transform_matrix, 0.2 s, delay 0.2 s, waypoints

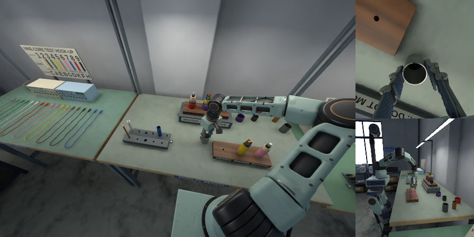R 442 45 917, 0 0 -100, -67 74 0, 46. Base. Head 10 48. Camera -2 149 1553, 66 12 -74, 17 -98 0
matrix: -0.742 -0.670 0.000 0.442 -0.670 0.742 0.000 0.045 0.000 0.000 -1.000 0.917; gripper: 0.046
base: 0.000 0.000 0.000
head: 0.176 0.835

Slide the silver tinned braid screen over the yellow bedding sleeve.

matrix: -0.741 -0.671 0.002 0.435 -0.671 0.741 -0.001 0.024 -0.001 -0.002 -1.000 0.977; gripper: 0.037
head: 0.178 0.834
